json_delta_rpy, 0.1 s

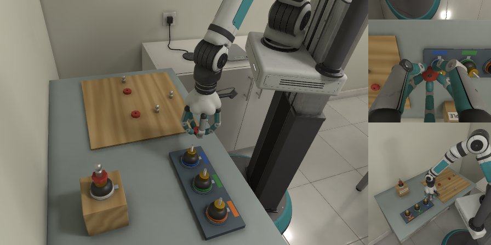R 349 354 118, 0 -1 -100, 51 86 -1, 29, tips 0 -22 146, 22 -8 146, 13 18 146, -14 19 146, -21 -7 146. Base. Camera 410 992 668, -2 -77 -64, -100 -5 8

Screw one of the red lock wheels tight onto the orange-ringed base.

{"arm": {"position": {"x": -6.1, "y": 22.7, "z": 2.0}, "grip": 0.09}}
